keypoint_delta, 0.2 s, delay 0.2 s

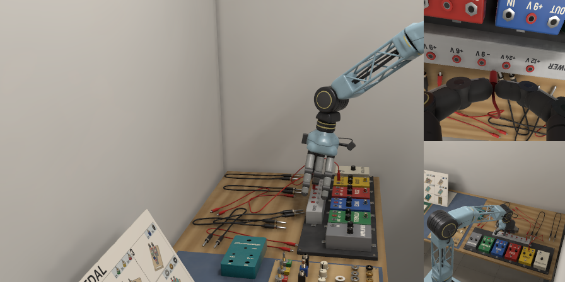R 303 615 1649, -18 98 4, -17 1 -98, 2, tips 0 -15 159, 30 95 176, 0 11 161, -30 96 176. Base. Camera 722, -1 27 96, 100 5 0

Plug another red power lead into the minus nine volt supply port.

R501500500499500495501500504t500516490i500501500m500475483r500500500
